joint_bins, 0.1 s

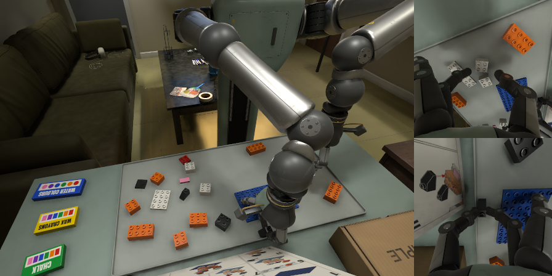R joints 99 -11 -139 38 -64 46 -53, 679 -47 30, -5 -1 -100, -95 -29 5, 9, tips 0 -16 145, 23 89 139, 0 11 146, -23 89 139. L joints 116 28 -120 110 -67 17 -22, 490 136 78, -2 0 -100, 98 -21 -2, 43, tips 0 31 145, 23 -99 132, 0 -30 147, -23 -99 132. Torso joints 628. Base. Camera 936 -195 560, -76 1 -65, 4 100 -3

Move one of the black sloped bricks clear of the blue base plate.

134 138 140 146 125 116 130 0 128 128 128 128 126 129 128 128 128 128 126 129 128 128 128 128 128 128 128 89 128 128 128 128 128 128 128 128 128 128 128 128 128 128 128 128
